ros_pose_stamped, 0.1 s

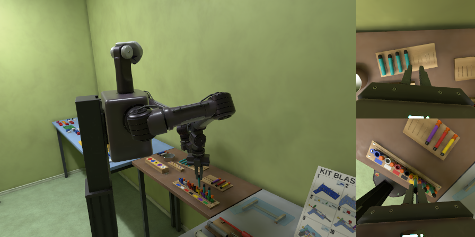R 378 -19 113, 0 0 -100, 82 -57 0, 10. L 472 300 74, 24 0 -97, 14 -99 3, 19. Base. Camera -94 -1100 741, 32 91 -26, 94 -34 -5
right_pose: {position: {x: 0.3784, y: -0.0190, z: 0.1131}, orientation: {x: 0.885, y: 0.466, z: 0.001, w: 0.001}}
right_gripper: {position: 0.0102}
left_pose: {position: {x: 0.4716, y: 0.2997, z: 0.0744}, orientation: {x: 0.990, y: 0.071, z: 0.122, w: 0.007}}
left_gripper: {position: 0.0185}
base: {forward: 0.0000, left: 0.0000, turn_left: 0.000}

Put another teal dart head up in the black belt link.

right_pose: {position: {x: 0.3788, y: -0.0186, z: 0.1074}, orientation: {x: 0.885, y: 0.466, z: 0.001, w: 0.000}}
right_gripper: {position: 0.0094}
left_pose: {position: {x: 0.4725, y: 0.3195, z: 0.0645}, orientation: {x: 0.985, y: 0.167, z: 0.051, w: -0.003}}
